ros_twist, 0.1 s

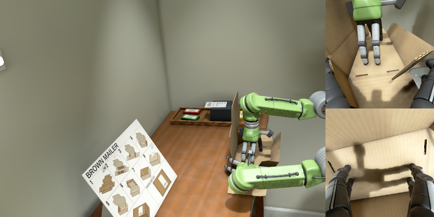R 550 -6 790, 0 0 -100, 16 99 0, 126, tips 18 -74 147, 18 74 146, -18 75 147, -18 -74 147. L 539 101 801, -3 -93 -37, -99 8 -13, 126, tips 19 101 127, 18 -101 129, -18 -102 129, -18 103 129. Base. Camera 374 1415 1638, 34 -86 -38, -94 -32 -12

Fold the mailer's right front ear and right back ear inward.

right_twist: {linear: {x: 0.000, y: 0.000, z: 0.000}, angular: {x: 0.00, y: 0.00, z: 0.00}}
right_gripper: {position: 0.118}
right_thumb: {thumb_x: 0.000, thumb_y: 0.000, thumb_z: 0.000}
right_index: {index_x: 0.000, index_y: 0.000, index_z: 0.000}
right_middle: {middle_x: 0.000, middle_y: 0.000, middle_z: 0.000}
right_ring: {ring_x: 0.000, ring_y: 0.000, ring_z: 0.000}
left_twist: {linear: {x: 0.015, y: -0.021, z: 0.003}, angular: {x: -0.10, y: -0.02, z: 0.26}}
left_gripper: {position: 0.126}
left_thumb: {thumb_x: 0.000, thumb_y: 0.000, thumb_z: 0.000}
left_index: {index_x: 0.000, index_y: 0.000, index_z: 0.000}
left_middle: {middle_x: 0.000, middle_y: 0.000, middle_z: 0.000}
left_ring: {ring_x: 0.000, ring_y: 0.000, ring_z: 0.000}
cmd_vel: {linear: {x: 0.000, y: 0.000}, angular: {z: 0.00}}
